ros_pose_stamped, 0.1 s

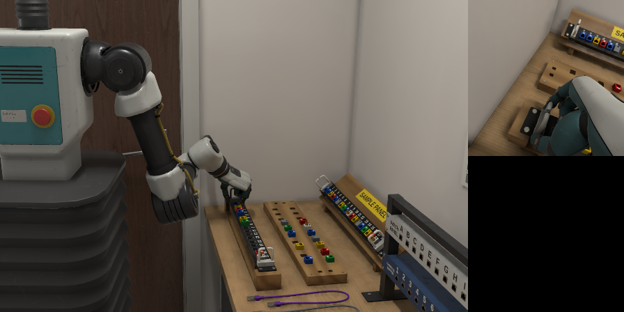R 445 -419 56, 36 5 -93, 18 -98 1, 20, tips 16 22 124, 16 70 124, 6 45 63, -10 43 56, -22 41 51. Base. Camera -1207 -419 677, 96 0 -28, 1 -100 1
pose: {position: {x: 0.4448, y: -0.4190, z: 0.0560}, orientation: {x: -0.979, y: -0.088, z: -0.184, w: 0.010}}
gripper: {position: 0.0202}
thumb: {thumb_x: 0.0161, thumb_y: 0.0223, thumb_z: 0.1239}
index: {index_x: 0.0158, index_y: 0.0699, index_z: 0.1240}
middle: {middle_x: 0.0064, middle_y: 0.0450, middle_z: 0.0631}
ring: {ring_x: -0.0099, ring_y: 0.0432, ring_z: 0.0560}
little: {little_x: -0.0223, little_y: 0.0415, little_z: 0.0509}
base: {forward: 0.0000, left: 0.0000, turn_left: 0.000}

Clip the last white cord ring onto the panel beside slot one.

pose: {position: {x: 0.4440, y: -0.4198, z: 0.0518}, orientation: {x: -0.981, y: -0.085, z: -0.175, w: 0.014}}
gripper: {position: 0.0055}
thumb: {thumb_x: 0.0187, thumb_y: 0.0533, thumb_z: 0.1139}
index: {index_x: 0.0202, index_y: 0.0385, index_z: 0.1135}
middle: {middle_x: 0.0064, middle_y: 0.0450, middle_z: 0.0630}
ring: {ring_x: -0.0100, ring_y: 0.0433, ring_z: 0.0559}
little: {little_x: -0.0220, little_y: 0.0415, little_z: 0.0508}
base: {forward: 0.0001, left: -0.0001, turn_left: 0.000}
